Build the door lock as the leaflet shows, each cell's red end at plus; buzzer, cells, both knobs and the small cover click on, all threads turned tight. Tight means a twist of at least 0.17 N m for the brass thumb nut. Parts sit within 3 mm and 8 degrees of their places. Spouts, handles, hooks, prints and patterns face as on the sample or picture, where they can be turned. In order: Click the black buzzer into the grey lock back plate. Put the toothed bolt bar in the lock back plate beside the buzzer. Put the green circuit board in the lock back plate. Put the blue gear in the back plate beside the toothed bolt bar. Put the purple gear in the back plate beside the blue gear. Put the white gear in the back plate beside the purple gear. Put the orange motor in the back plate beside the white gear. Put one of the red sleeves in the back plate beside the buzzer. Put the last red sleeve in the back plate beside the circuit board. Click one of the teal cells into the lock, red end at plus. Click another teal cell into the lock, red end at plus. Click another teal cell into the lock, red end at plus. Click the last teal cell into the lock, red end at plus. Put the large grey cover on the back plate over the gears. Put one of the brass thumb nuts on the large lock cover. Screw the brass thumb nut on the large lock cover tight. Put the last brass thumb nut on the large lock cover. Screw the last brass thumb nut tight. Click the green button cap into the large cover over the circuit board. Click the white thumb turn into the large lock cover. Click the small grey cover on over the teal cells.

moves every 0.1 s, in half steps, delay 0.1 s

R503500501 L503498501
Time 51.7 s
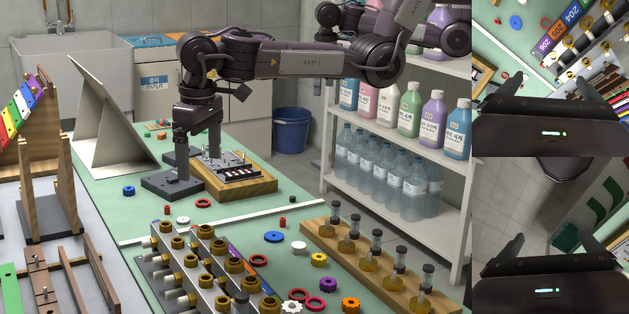C521 R564609665500600500457500410110e648566636 L482604504500600500457500410110e568558531

B501498503
R503498501 B504495511
B509489522
B514484532
B518479542
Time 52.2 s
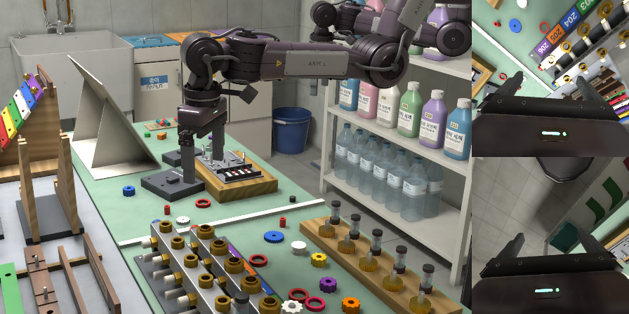C521 R560609665500600500462500408110e645566639 L486604500500600500461500408110e569558532

B522475551
B526471559
B529468565
B531466571
B532464575
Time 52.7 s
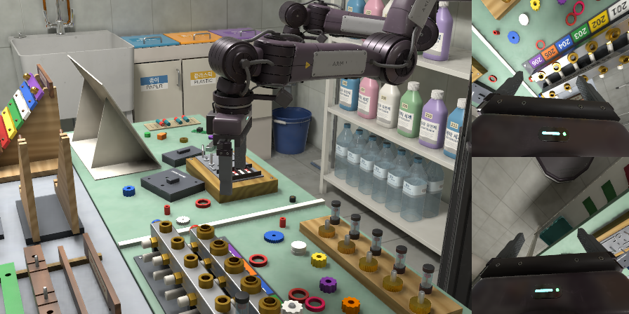C521 R537609665500600500482500402110e628566657 L500604488500600500482500402110e575558537

B533463577
B534463577
B534463577
B533464575
B531466572
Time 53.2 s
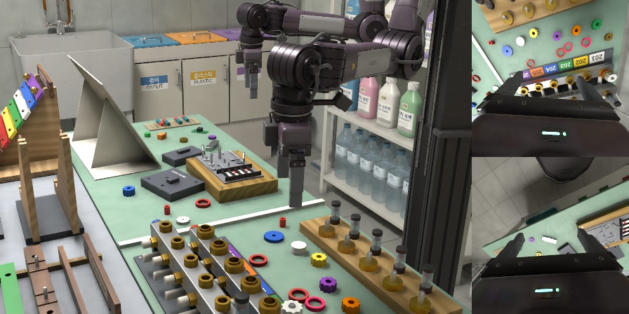C521 R508609657500600500512500401110e597566676 L525604477500600500512500401110e582558545

B529468567
B526471560
B522475552
B518479543
B514483534
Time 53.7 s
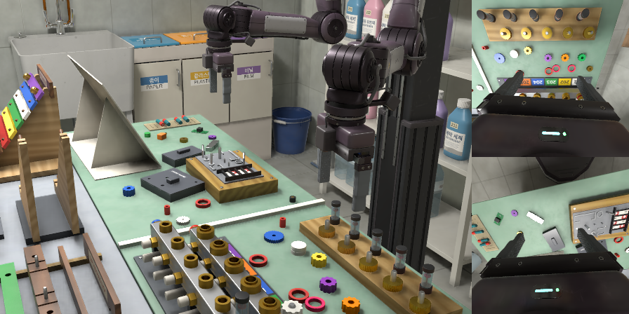C521 R487609645500600500535500406110e568566684 L545604474500600500535500406110e586558554

B510488523
B505494513
hold
hold
hold
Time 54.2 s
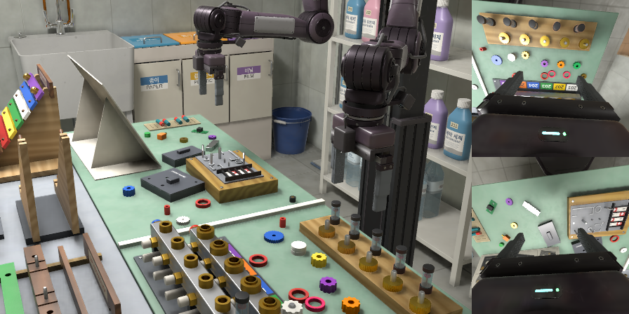C521 R482609641500600500540500409110e559566685 L551604474500600500540500409110e586558557

hold
hold
hold
hold
hold
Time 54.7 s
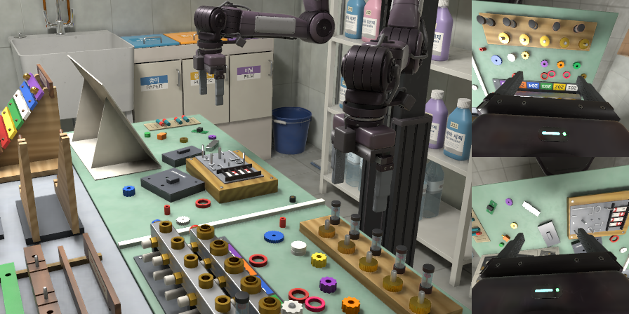C521 R482609640500600500540500409110e559566685 L551604474500600500540500409110e586558556

hold
hold
hold
Re497500488
hold
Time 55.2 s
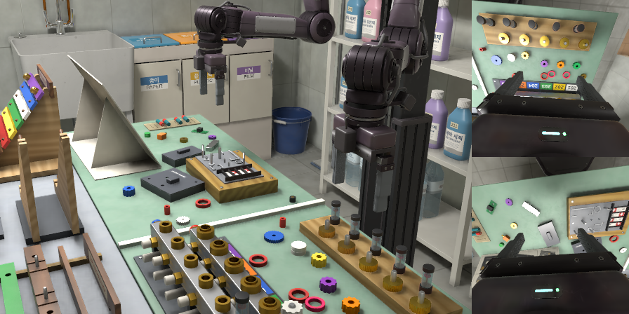C521 R482609640500600500541500409110e559566685 L551604473500600500540500409110e586558556

hold
hold
R501498502
R495494498499500503500
R482488491497498508500
R469478481496494515500
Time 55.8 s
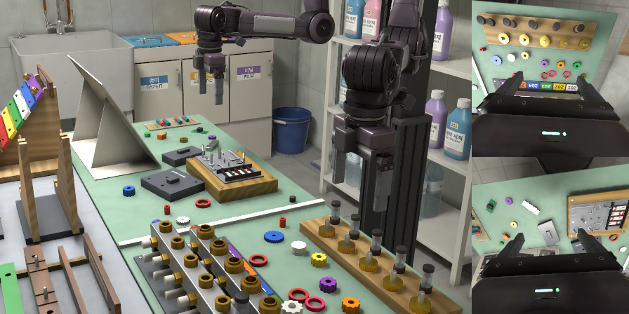C521 R481608640499600500541500409110e559566684 L551604473500600500540500409110e586558556

R459466469495492522500
R450454459494490529500
R443446449493486532500
R444438442490482536500
R449432434487480539500
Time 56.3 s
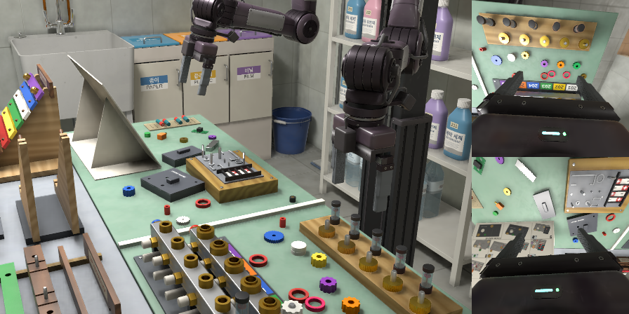C521 R468597628474596493549507413110e548566689 L551604473500600500540500409110e586558556

R458428429487476539500
R468430431488472536500e413474530
R480438434488470535500e409464536
R493452443489468529500e409456545
R506470457493466523500e410446549
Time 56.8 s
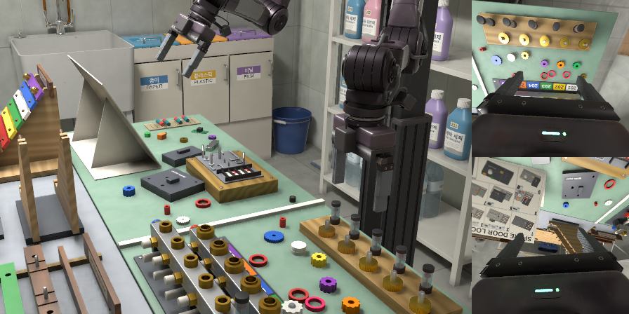C521 R459579609447581474565518426110e526560699 L551604473500600500540500409110e586558556

R516486473498464519500e414436552
R524498486502462513500e421428548
R532506494504460505500e428424539
R535512503509462500500e435422526
R535518517514464496500e443424520
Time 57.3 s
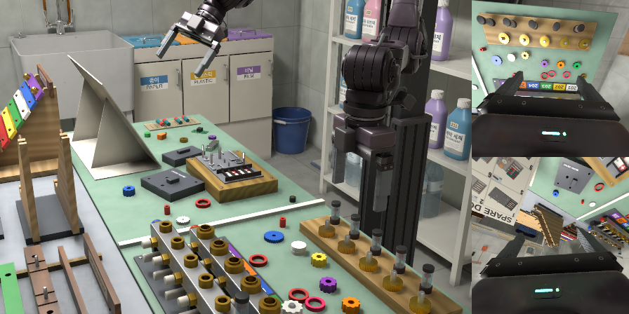C521 R464577603450574456583528453110e504541712 L551604474500600500540500409110e586558557

R531522534516468492500e453424518
R526526554522472490500e461424521
R522530574524480486500e468422522
R515530588525488484500e475426523
R509526600526494481500e484432523
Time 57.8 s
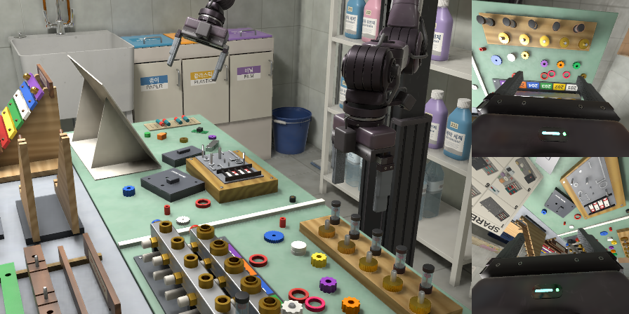C521 R471585616468586461595526480110e492520719 L551604473500600500540500409110e586558556

R508520607526498481500e491436524
R508514607526502481500e494438525
R509510604524508480500e499448522
R511504599522510481500e504456522
R514502591520512482500e505462520
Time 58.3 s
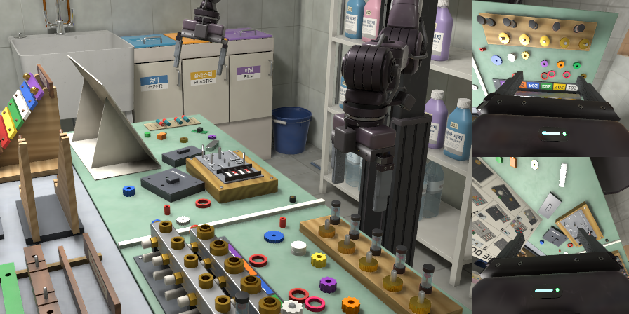C521 R473589644485597482598512483110e490503727 L551604474500600500540500409110e586558557

R514498582517512485500e507466519
R514496571516512486500e506476513
R514496558512512488500e505478511
R512496545508510489500e504480509
R511494532506506493500
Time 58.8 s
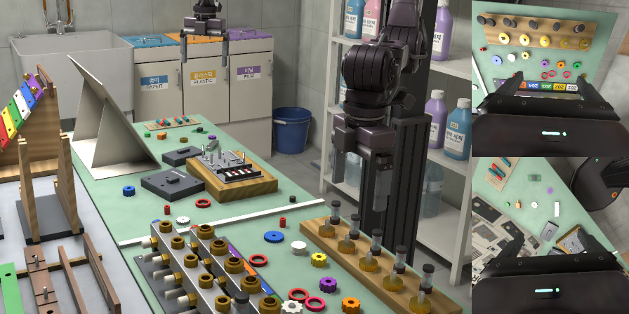C521 R477589664497600497596502473110e493494733 L551604474500600500540500409110e586558556

R508496523505504496500
R505498511
hold
hold
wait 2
R504498503
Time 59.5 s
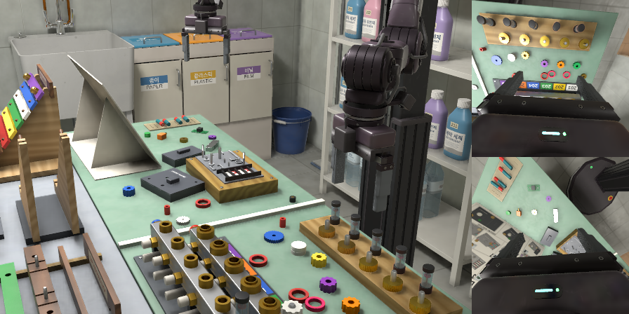C521 R478588667500600500595500470110e494493735 L551604474500600500540500409110e586558556

hold
hold
hold
L501498502
L498496501497502499500
L490492498496504500500
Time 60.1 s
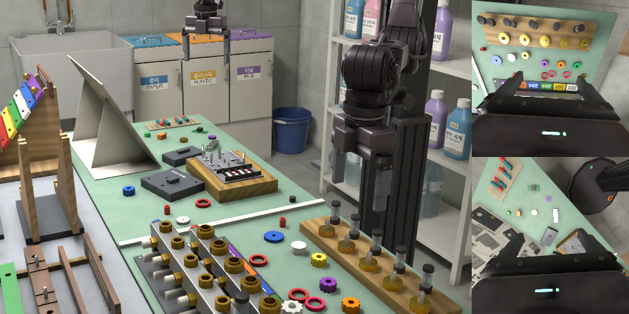C521 R478588668500600500595500470110e494493735 L551604474500600500540500408110e586558556

L485490496495508498500
L476486496492510497500
L469480495488514497500
L463476496485518496500
L454476497482520495500
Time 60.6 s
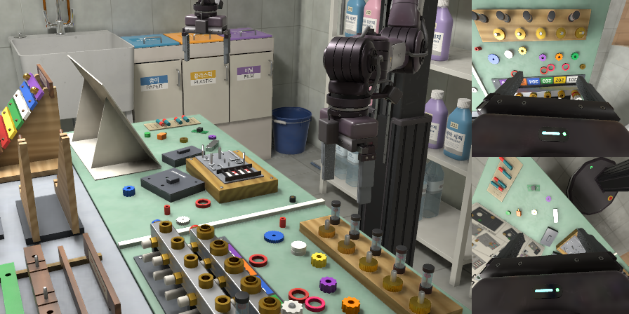C521 R478588668500600500595500470110e494493735 L544600472502600492531491405110e587558555

L445474500480522496500
L438474505480526496500
L431474513480530496500
L424476522478534495500
L421478530478536495500
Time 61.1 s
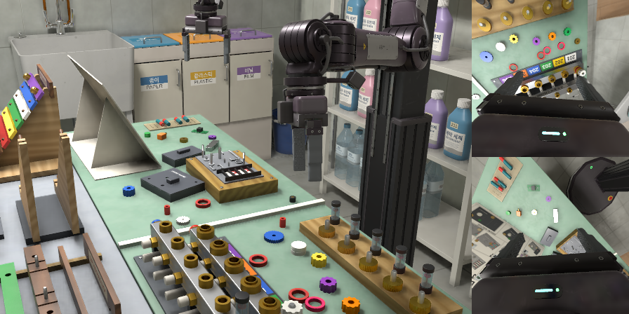C521 R478588668500600500595500470110e494493735 L527594473503596473506472404110e587556553

L419486543480540496500e500490482
L418492556480542496500
L421500571482544495500
L425510584484548494500
L433522598486550493500e504490480
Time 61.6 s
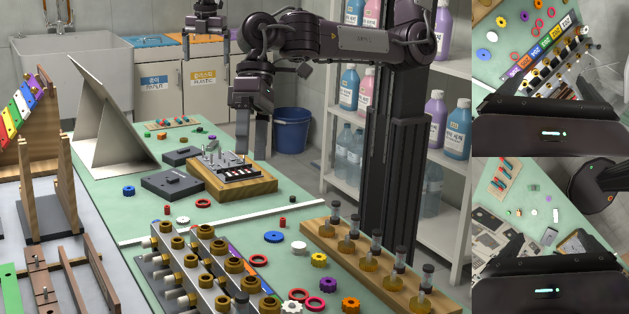C521 R478588668500600500595500470110e494493735 L504592488493589455467456417110e589555549

L446536612489552492500e505488478
L462548622493554490500e505488482
L466544633496562495500e509486478
L462524640503576505500e514476465
L468502648511586510500e516466455
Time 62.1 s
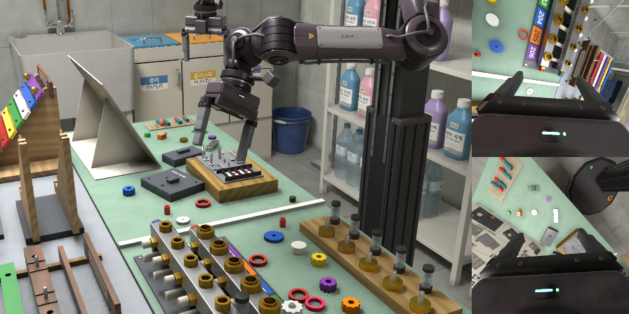C521 R478588668500600500595500470110e494493735 L490602522473586457427452451110e592552544

L479484658512594506500e503458450
L478466654501598502500e476454454
L475454634487596500500e453452460
L484454611479592499500e446450466
L502464594476588496500e452446468
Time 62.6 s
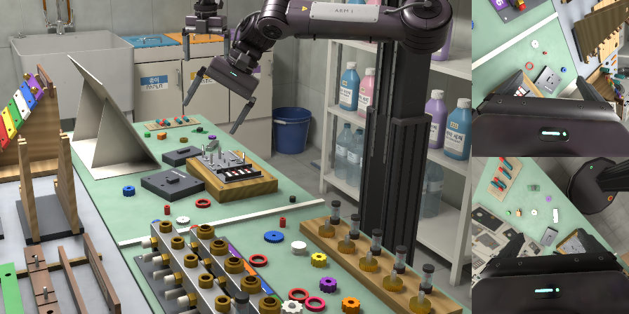C521 R478588668500600500595500470110e494493735 L483596561449586492416452526110e590540532

L522474580473584495500e455442470
L539484564474578492500e462442471
L553494546475572490500e468444475
L562500528476568487500e474442477
L569506514477564484500e479444479
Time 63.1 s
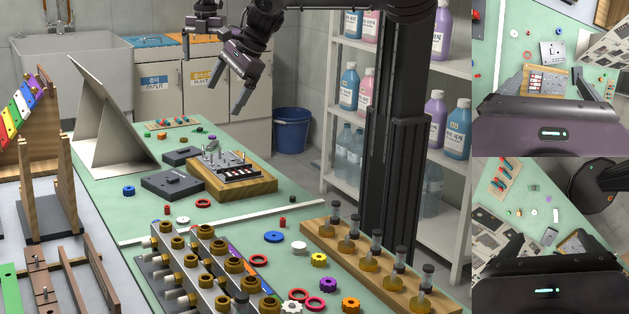C521 R478588668500600500595500470110e494493735 L493592579456590508458472586110e580525523

L572510502479558483500e483446484
L571510491481552483500e489450485
L572508484483546482500e490450487
L572506479484542481500e494454487
L568504475487536482500e498458490
